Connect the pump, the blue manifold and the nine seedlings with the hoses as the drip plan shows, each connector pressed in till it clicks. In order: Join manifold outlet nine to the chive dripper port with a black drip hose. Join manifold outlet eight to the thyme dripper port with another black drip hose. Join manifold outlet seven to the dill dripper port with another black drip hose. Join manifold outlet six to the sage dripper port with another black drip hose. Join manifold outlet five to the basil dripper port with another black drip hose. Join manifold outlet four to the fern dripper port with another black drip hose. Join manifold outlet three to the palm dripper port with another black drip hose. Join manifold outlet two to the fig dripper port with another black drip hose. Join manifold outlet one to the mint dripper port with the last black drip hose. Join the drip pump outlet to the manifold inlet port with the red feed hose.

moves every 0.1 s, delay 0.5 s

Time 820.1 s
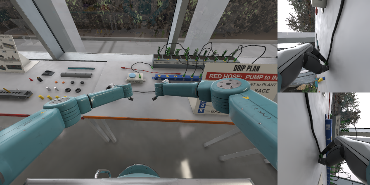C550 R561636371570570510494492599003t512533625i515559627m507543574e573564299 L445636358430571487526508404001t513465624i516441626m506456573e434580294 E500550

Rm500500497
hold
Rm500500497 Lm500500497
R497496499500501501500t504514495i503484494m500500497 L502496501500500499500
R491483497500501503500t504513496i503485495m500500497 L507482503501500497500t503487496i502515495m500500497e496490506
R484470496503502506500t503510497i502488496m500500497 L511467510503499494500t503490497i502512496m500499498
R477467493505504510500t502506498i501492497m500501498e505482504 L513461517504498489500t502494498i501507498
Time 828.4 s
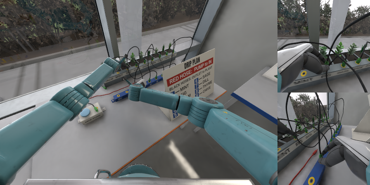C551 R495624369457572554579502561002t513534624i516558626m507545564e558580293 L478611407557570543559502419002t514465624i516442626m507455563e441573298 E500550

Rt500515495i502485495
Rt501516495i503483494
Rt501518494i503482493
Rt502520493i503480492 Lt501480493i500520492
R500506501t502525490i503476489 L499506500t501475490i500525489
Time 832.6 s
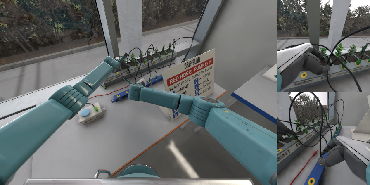C551 R495622369457572554579501561003t515534624i515562625m506543574e559579293 L478609408557570543559502419004t515467624i516439625m506456574e441571298 E500550

Rt505535481i507467480m500500497 Lt503476490i505525488
Rm500500497 Lt503476490i505524488m500500497
R500501500t504533482i506469481m500500497 L499502499m500500497
R500504500t504532484i506470483m500500497 L498505499t502479491i504522489m500500497
R500506500t504529486i506472485m500500497 L498508499t502480492i504521491m500500497
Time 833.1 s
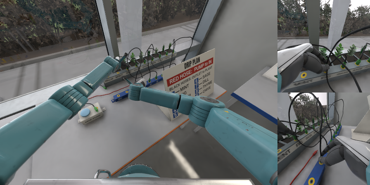C551 R495622369457572554579502561000t515538624i516556624m506543573e559579293 L478609408557570543559502419000t515464624i516444625m506456574e441571298 E500550

R500508500t503527487i505474486m500500497 L498511500t502482493i504519492m500500497
R501509500t503525489i505475488m500500497 L497511500t502483494i503518492m500500497
Rt502523490i504477489m500500497 Lt501485495i503516494m500500497
Rt502522491i504479490m500500497 Lt500488496i502513495m500500497
R500508501t502520491i504480491m500501498 Lt500489497i502512496m500500497
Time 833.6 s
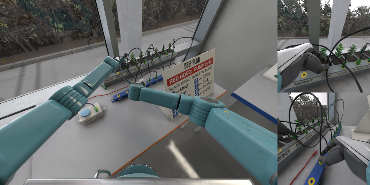C550 R495622369457572554579501561000t516540623i517555624m506544569e559579293 L478610408557570543559502419000t515462623i516446625m506456570e440572298 E500550

Rt502520492 Lt500491498i502509497m500499498
R500509501t502519492i504481492m500501499 L497512500t499494499i501506498
R501512501 L497515500t499495498i501505498
R501515501 L496519499t498496499i500505499m500500502
R501517500 L495521499t497497499i500504499m500501503
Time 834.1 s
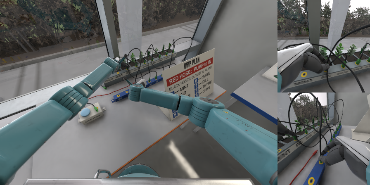C550 R495623369457572555579501561000t516540623i517556625m506544564e559580294 L478610408557569544559503419000t516463624i516446625m506456565e440572299 E500550

R500518500t500521491i504479491 L495523499i500504499m500501504
R500519500t498518493i503482492 L495523500t497498499i500503499m500501504
R500520500t497513495i502487495m500500501 L495523500
Rt496508498i501492498m500499502e497502500 L495523500m500500503
Rt496504499i501496499m500499504 Lt497498500
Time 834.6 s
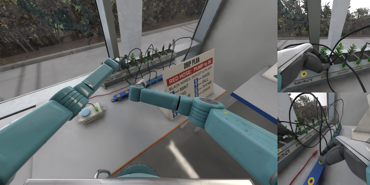C550 R495623370457571555579501561000t518540623i516556625m507545563e559580294 L478611408557569545559504419000t518463624i517445626m506455564e441573299 E500550

Ri500496499m500499505 Lm500500502
Lt497497499i500504499
R499518501t495504499m500500503 L496521500t497497499i500503499
R498515500 L498511500
R497513498 L500501501t497498500
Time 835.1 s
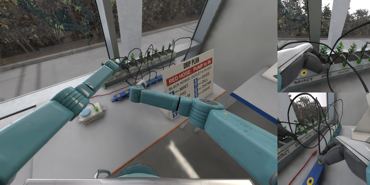C550 R496624370456570556579500561000t521540623i517556625m507545563e559580294 L477612409557568546559505419000t518464624i517446626m506456569e441573299 E500550

R497515498 L501499501
R498517498 Li500503499
R498518497 L500501501
Rm500500501 Li500503499m500500501
hold
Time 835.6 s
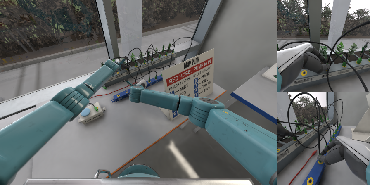C550 R496624370457571556579500561000t521540624i517556625m507544569e559580294 L477612408557569545559504420000t518464624i517445626m506457571e441573299 E500550

hold
hold
L500502502
L500503503
L500504503m500500501
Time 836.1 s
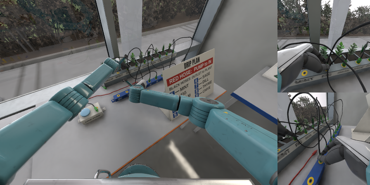C550 R496624369457571556579500561000t521540624i517557625m507544570e559580293 L478611407557570544559502419000t516463625i516444626m506457571e440573298 E500550

hold
hold
hold
hold
R499507499 L500502502t499500500i500502500
R500499499 L500501502t500503500i500497500m500500501
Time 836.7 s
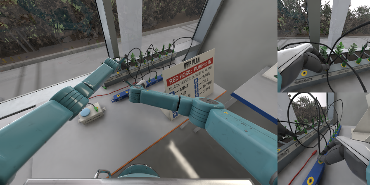C550 R496624369457571556579500561000t521540624i517557625m507544570e559580293 L478611408557570544559502419000t516463625i516445626m506457572e441572299 E500550

R500498501t496500499i500499499m500500501 L500500502t499507500i499492500
R499500501t497493500i499505500m500500502 L499499501t500508499i499490499m500500501
R498504500t498489500i499510500m500499503 Lt500507500m500500501
R498507499t499488501i499510501m500500503 Lt500504500m500500501
Rt499492501 Lt500501500
Rt500497500
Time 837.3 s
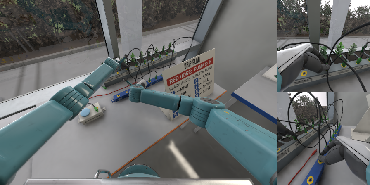C550 R496623368457572555579501561000t518539624i516557625m507544570e560580293 L478611407557570543559502419000t515465625i516444626m506457573e441572298 E500550

hold
Li500498501
Li500497501
R500498501
R500494504
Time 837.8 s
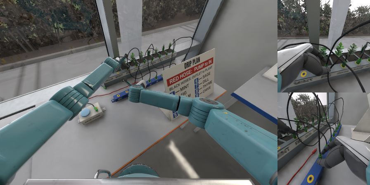C551 R495624368457572554579502561013t515527624i515566625m507544574e559580292 L478610407557570543559502419011t515472624i515436625m506456575e441572298 E500550

R500493505t500505500i500495500
R500496503
Ri500494500 Li499497500
Rt500504500i501494500
Ri501494500
Rt499503500 Lm499500500
Rt500504500
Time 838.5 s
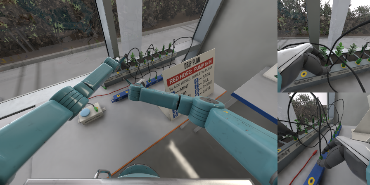C551 R495622369457572554579501561012t515528624i515566626m507544574e559579293 L478611407556570543559502419011t515472624i515435626m506456575e441572298 E500550

Rt499500500
Rt501507498i501492497m500500499 Li499496500
Rt501515495i502484494m500500497
R500501500t502520492i504479491 Lm500500499
R499503499t502520492i504479491m500500497
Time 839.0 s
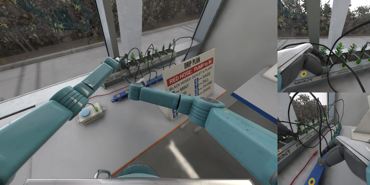C551 R495622369457572554579502561002t515534624i516557626m507544574e559579293 L478610407557570543559502419011t515472624i515435625m506456575e441572298 E500550

R500505499i504480491m500500497 Li499496501m501500500
R500507499t502517493i504482492m500500497
R501508500t501515495i503484494m500500497 Li500496501
R501508500t501513496i503487495m500500497
Rt500511496i502488495m500500497 Li500497501
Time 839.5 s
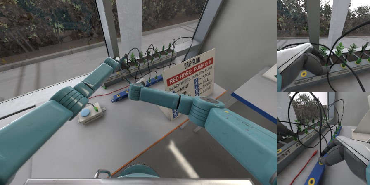C551 R495622369457572554579502561000t515537624i516553625m507544572e559579293 L478610407557570543559502419011t515472624i515435625m506456575e441572298 E500550

Rt499510497i500490496m500500497
Rt499507498i500493498m500500497
Rm500501498 Li500498500m499500500
Rt499509497i501492497m500501498
R500508500t499507498i500493497
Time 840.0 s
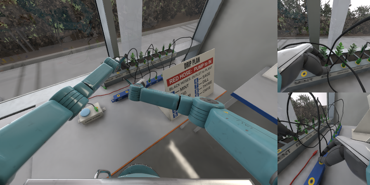C550 R495622369457572555579501561000t517536624i518553625m507544567e559580293 L478611407557570543559502419012t515472624i515434625m507456575e441572298 E500550

R500511500t499506499i500495498m500500501e498500500 Li500498500
R501513499t499505499i501496499m500499502
R501515499t499508498i501493498
R501516498i501494498 Li499499500
R500515499t498506498i501495498
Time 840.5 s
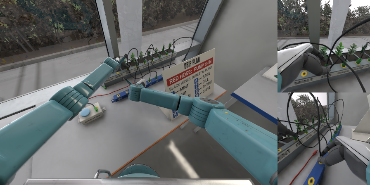C550 R495623369457572555579501561000t517536624i517553625m507545563e559580293 L478611407556570544559502419012t515472624i515433626m506456574e441572298 E500550

Rt497505499i500497499m500500501 Lm501501499
Rt497504499m500500502
R500514498t497506499i500496499m500500503 Li500501500
Rt497506498m500500501
Rt497505498i500497499m500500501 Lm499499501
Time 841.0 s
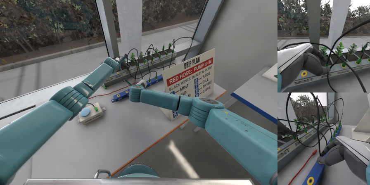C550 R496624369457571555579501561000t518535625i517553625m507544565e559580293 L478611407556570544559502420012t515472624i515434625m506456575e441572298 E500550

R500513498t497504499
R499506499t497501499i499502500m500500502
R499500500t496497500i498509501m500499505
R499499500t497494500i498512500m499500506
R500495499t497493500i498512500m500500502 L498498499
R502483497t499495500m500500502 L494488493i500499500
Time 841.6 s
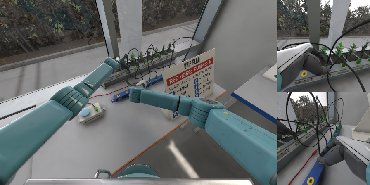C550 R496624369456571556579501561000t519534624i517553625m507544567e559580293 L478610407557570543559502419011t515472624i515434625m506457574e441572298 E500550

R505471495t500498500i500503500m500500502e512488507 L490476486499501501500
R506461492499499499500e515483509 L489466482499502503500e467504495
R507454492e515481509 L490460482498502504500e470496498
R507451494499499498500e512480509 L492458485498503505500
R506450496499498498500e509478509 L494456489497503506500
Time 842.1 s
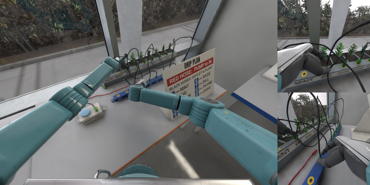C551 R495622368457572554579502561011t515529624i515565625m506544572e559580293 L477610407556570544559502420011t515472624i515435625m506456575e440573298 E500550

R505450498499497498500e507477509 L497454494497504508500
R504450500499497498500e504475509 L500454498496504510500
R503450502498497497500e501473509 L504454504496505511500
R502451504498497497500t500497500i500503500e499472509 L506454507495506512500
R502457504498496496500e498473507 L504458507495506514500
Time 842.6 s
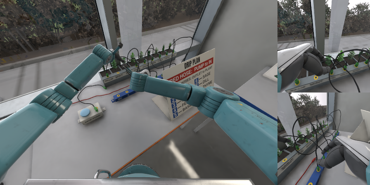C551 R499600364458574553578501562013t515527624i515566625m506544574e566572297 L472591398553575540557504418012t515472624i515434625m506456575e426573296 E500550

R502464505498496496500e498476505 L500463506495506515500
R502473504498496496500 L494470503495506516500
R501483503497496495500 L490479500495506516500
R501493504497497495500 L485488497496506516500
R501500503497497496500 L484494495496505514500
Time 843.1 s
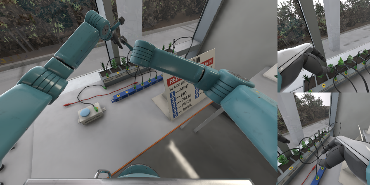C551 R501574365458577548575499566014t515526624i516568625m506544575e568558302 L473566399540587530548509413012t515472624i515434625m506456575e428556303 E500550

L489498497497503508500
L497499499499501503500
hold
hold
hold
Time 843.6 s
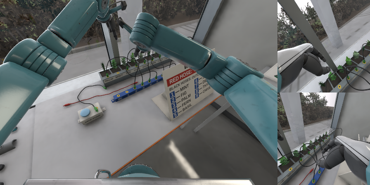C551 R502564367462583542570496572017t515525624i516569625m506544575e567549304 L467555399516597520535513407012t515472624i515434625m506456575e436539305 E500550

hold
L500500500
L500499499
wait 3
B499501505
B497504516
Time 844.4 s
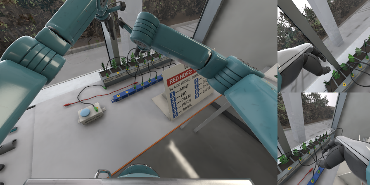C551 R502564367462583540569496572017t515525624i516569625m506544575e567549304 L465555398511598518533513406012t515472624i515434625m506456575e436537305 E500550

B494509530
B491513544
B488516556
B486517564
B485518568
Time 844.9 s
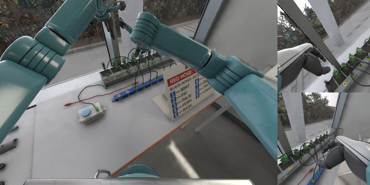C551 R502564367462583540569496572017t515525624i516569625m506544575e568549303 L465555398511598518533513406012t515472624i515434625m506456575e436537306 E500550

B485519569
R501500500 B486519567
B488517561
R501500500 B489514551
R501500500500500500500 B492511539
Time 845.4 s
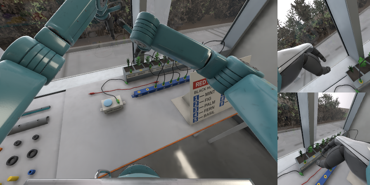C551 R502564367462583540569496572017t515525624i516569625m506544575e571549302 L465555398512598518533513406012t515472624i515434625m506456575e439537308 E500550

B495507526
B498503511
hold
hold
R501500500
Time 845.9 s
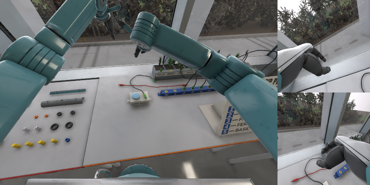C551 R502564367463584540569496572017t515525624i516569625m506544575e570549303 L465555398512598518533513406012t515472624i515434625m506456575e438537307 E500550

hold
hold
hold
R501508501498499498500 L489504495498502506500
R501518501497498496500 L477509490496504513500
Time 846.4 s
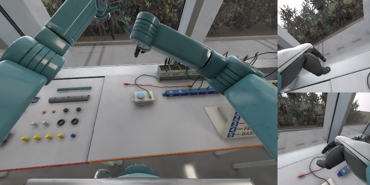C551 R502564367463584540569496572017t515525624i516569625m506544575e567548304 L465555398512598518532513406012t515472624i515434625m506456575e435537305 E500550

R501527501496497495500 L469516487495506516500
R502533501496497494500 L466521485495506516500
R503538501496497494500 L463525483495505517500
R502540501496498494500e499512498 L462526482495505517500
R502541501495498494500 L462525481495505516500
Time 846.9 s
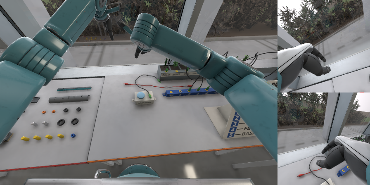C551 R502567367464585538568496573017t515525624i516569625m506544575e567549304 L462556396506599516530513406012t515472624i515434625m506456575e434538305 E500550

R501539501494498494500 L462524482495505516500
R501538501494498494500 L462522483495505517500e472508488
R501536502494499494500 L462520484494504517500e474505487
R501534502494499494500 L462516484494504517500
R500532502493499493500 L463513485495503517500
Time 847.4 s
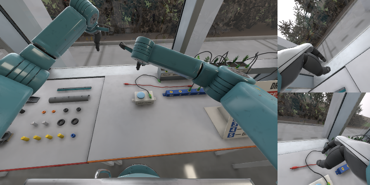C551 R504586367472591530564495577017t515525624i516569625m506544575e567555302 L442567388477597509516513402012t515472624i515434625m506456575e420546303 E500550

R499529503492499493500 L464508486495503516500
R499527503492500493500 L467505488495503515500
R500526503493500494500e479501498 L475507491496502514500
R500526502495500495500e483500498 L484509494496502511500
R501516501e491500499 L492506497
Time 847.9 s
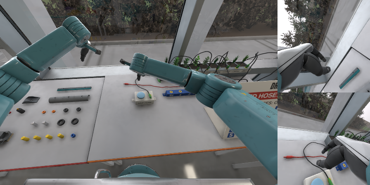C551 R505605368482597518561497579017t515525624i516569625m506544575e562561301 L420577379449586504505507400012t515472624i515434625m506456575e405551296 E500550

hold
hold
R500500500
hold
hold
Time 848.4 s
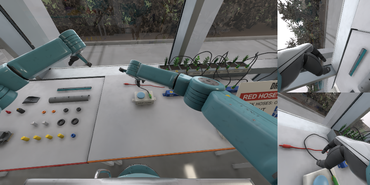C551 R505620368492600506561500579017t515525624i516569625m506544575e551563300 L406581373430571501499500400012t515472624i515434625m506456575e397552291 E500550

hold
hold
L501499501
hold
L500500500500500501500
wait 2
R500510500
R500519500
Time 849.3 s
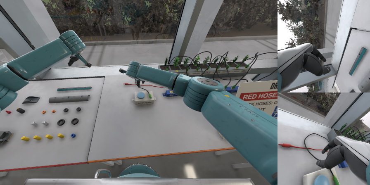C551 R505620368492599506561500579017t515525624i516569625m506544575e551563300 L406581374430571500499500400012t515472624i515434625m506456575e397552291 E500550

R500523500
R500522500
R500519500
R500514500
R500508500
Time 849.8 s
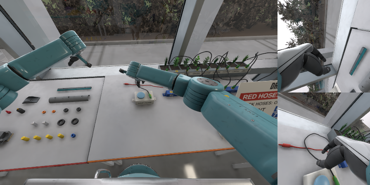C551 R505622369492599506561500579017t515525624i516569625m506544575e551564300 L406581374429570500499500400012t515472624i515434625m506456575e397552291 E500550

hold
hold
Rt500504500i500498500
Rt500506500i500496500
Ri500496500
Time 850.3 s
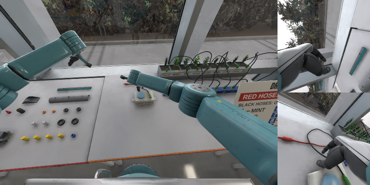C551 R505632369492599506561500579017t515525624i516569625m506544575e547568298 L406581374429570500499500400012t515472624i515434625m506456575e397552291 E500550

Rt500505500i500495500
Rt500504500i500495500
Rt500504500i500495500
Rt500504500i500495500
Rt500504500i500495500
Rt500504500i501495500
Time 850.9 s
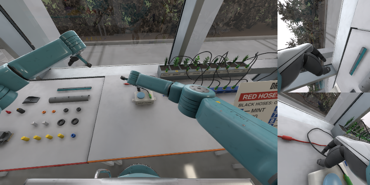C551 R505633368492599506561500579010t515529624i516566625m506544575e547569297 L406581374429570500499500400012t515472624i515434625m506456575e397552291 E500550

Rt500505500i501495500
Rt500505500i501495500
Rt499505500i500495500
Rt499505500i500495499
Rt500506500i501494499
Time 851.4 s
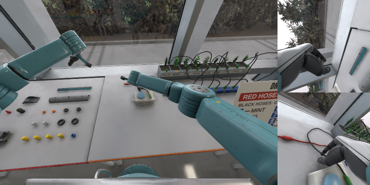C551 R505633369492599506561500579001t515535624i516559626m506544575e547569297 L406581374429570500499500400012t515472624i515434625m506456575e397552291 E500550

Ri501494498
Rt501503499i501496499
Rt501509497i501490497m500500498
Rt501515495i502487495m500500497
Rt501514496m500500497
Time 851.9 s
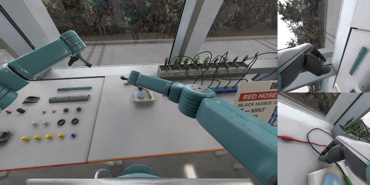C551 R505633369492599506561500579000t515541625i516553626m506544575e547569297 L406581374429570500499500400012t515472624i515434625m506456575e397552291 E500550

R499492501500499500500m500500497
R498477502501497499500m500500497
R497465503501496499500m500500497
R497459504501496498500m500500497e509479508
R497456504502495498500m500500497e507477509
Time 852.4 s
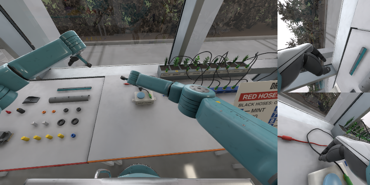C551 R505633369492599506561500579000t515542625i517551626m506544573e547569297 L406581374429570500499500400012t515472624i515434625m506456575e397552291 E500550

R496455504502495498500m500500497e507477508
R496455504501495498500m500500497e504478506
R497456504501495498500m500500497e503478505
R497455504502495498500e502477504
R496456504502495498500m500501498e501477503
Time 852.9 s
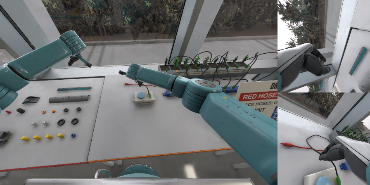C551 R504620370493599508557498582000t514543625i516552626m506544568e550563300 L406581374429570500499500400012t515472624i515434625m506456575e397552291 E500550

R495456504502495499500
R495456502502495499500
R494455501502495498500
R494455500503494497500
R493456499504492497500
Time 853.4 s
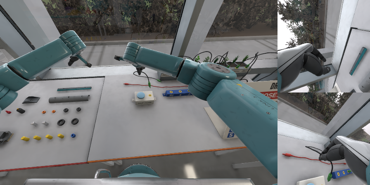C551 R502596372496599511549492587000t514543625i516552626m506544564e553551303 L406581374429570500499500400012t515472624i515434625m506456575e397552291 E500550

R492456498505491497500e499475500
R491456497505492496500e497474498
R490456496505492496500e498474496
R490457496504491497500e498469495
R491457496504491497500e500461492
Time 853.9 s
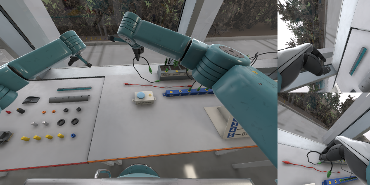C551 R500572373498599515540487591000t514543625i516552626m506545563e552539304 L406581374429570500499500400012t515472624i515434625m506456575e397552291 E500550

R492459496505492497500e499461490
R493463497504493497500e497472491
R493469498503494498500e496482493
R494475498503495499500e497484494
R497484498502497499500e499489495
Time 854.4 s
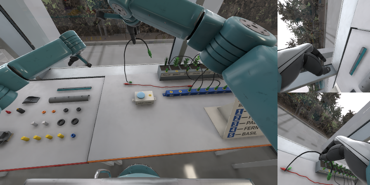C551 R495549372502597523524477594000t514543625i516552626m506545563e551525303 L406581374429570500499500400012t515472624i515434625m506456575e397552291 E500550

hold
hold
hold
hold
hold
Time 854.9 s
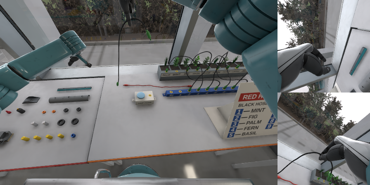C551 R491531371503595530511470595000t514543625i516552626m506545563e550511298 L406581374429570500499500400012t515472624i515434625m506456575e397552291 E500550

hold
hold
hold
hold
hold
